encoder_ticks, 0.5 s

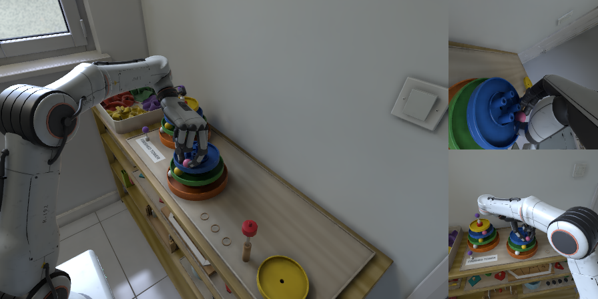R joints -35 24 80 -92 138 45, 524 155 133, -32 -27 -91, 35 -92 15, 21, tips 20 44 176, 34 85 178, 9 88 177, -14 59 84, -31 57 76. Torso joints 348. Base. Camera 215 -412 663, 49 62 -61, 79 -61 2
1646,2323,2963,1005,3617,2558,21,20,44,176,34,85,178,9,88,177,-14,59,84,-31,57,76,348,0,0,2048

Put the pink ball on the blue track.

1645,2323,2963,1006,3615,2560,18,21,45,177,33,83,178,9,86,178,-14,58,87,-30,57,78,348,0,0,2048
